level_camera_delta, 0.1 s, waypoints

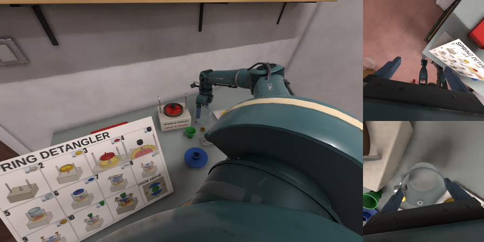R 124 489 642, 0 100 0, 53 0 85, 101. L -482 160 9, 0 100 0, 63 0 78, 110. Base. Head -51 41. Camera 550, 0 66 75, 100 0 0

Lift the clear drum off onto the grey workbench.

R500501500499499501509 L500500500 B500500500 E501500
